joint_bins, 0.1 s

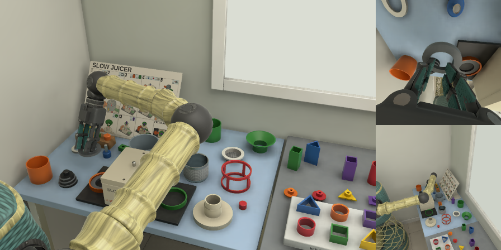R joints 100 13 80 80 -51 -90 -102, 701 147 111, -46 10 -88, -24 -97 1, 31. Torso joints 504. Base. Camera -293 -595 926, 80 28 -53, 32 -95 -1

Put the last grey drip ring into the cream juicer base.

132 136 129 135 131 128 134 71 128 128 128 128
